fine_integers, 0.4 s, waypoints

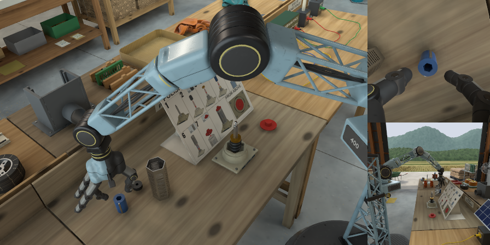R 873 -207 95, -1 0 -100, 99 16 -1, 54, tips 0 -40 176, 30 124 158, 0 37 178, -30 120 161. Base. Camera 698 495 927, -8 -76 -64, -98 18 -9
87298,-20700,9461,-20288,-23925,46,5418,0,-4024,17562,3034,12350,15814,0,3725,17811,-3034,12002,16113,0,0,0

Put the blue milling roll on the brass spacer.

87175,-20582,8425,-20301,-23947,21,4720,0,-3625,17565,3034,12498,15754,0,3303,17814,-3034,12516,15704,19,0,0
